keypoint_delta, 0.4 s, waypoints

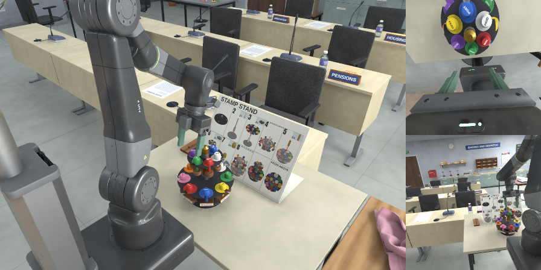R -54 578 804, -16 97 -17, 72 0 -70, 71. Base. Camera 850, -1 55 83, 100 2 0

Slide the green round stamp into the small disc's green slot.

R459463458494499504505499493 B500500500
